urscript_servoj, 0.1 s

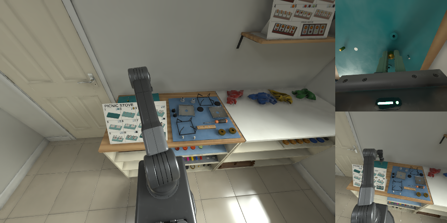R joints -12 74 37 0 69 86, 778 80 67, 0 0 -100, 96 27 0, 13. Torso joints 536. Base. Head -6 46. Camera -86 -8 759, 69 -8 -72, -11 -99 0
servoj([-0.2022, 1.2842, 0.6472, -0.0015, 1.2087, 1.4967])
rq_move(224)
set_torso([0.536])
set_base([0.000, 0.000, 0.0000])
set_head([-0.1079, 0.8017])

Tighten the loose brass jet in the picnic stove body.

servoj([-0.2025, 1.2852, 0.6447, -0.0009, 1.2119, 2.0115])
rq_move(234)
